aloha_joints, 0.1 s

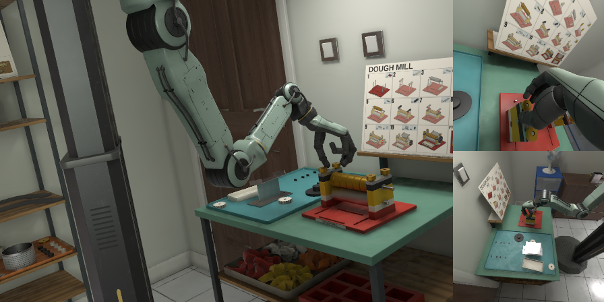R joints -37 16 104 -27 -94 41, 570 274 907, -1 0 -100, 98 -21 0, 32, tips 19 30 148, 31 81 150, 8 81 149, -13 49 78. Torso joints 665. Base. Camera -1 -1158 1300, 16 97 -20, 97 -19 -16
[-0.653, 0.277, 1.822, -0.475, -1.640, 0.716, 0.27, 0.019, 0.030, 0.148, 0.031, 0.081, 0.150, 0.008, 0.081, 0.149, -0.013, 0.049, 0.078, 0.665, 0.000, 0.000, 0.000]

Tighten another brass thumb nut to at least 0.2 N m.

[-0.574, 0.235, 1.883, -0.268, -1.529, 0.387, 0.27, 0.020, 0.030, 0.148, 0.031, 0.081, 0.150, 0.008, 0.081, 0.149, -0.013, 0.048, 0.080, 0.665, 0.000, 0.000, 0.000]
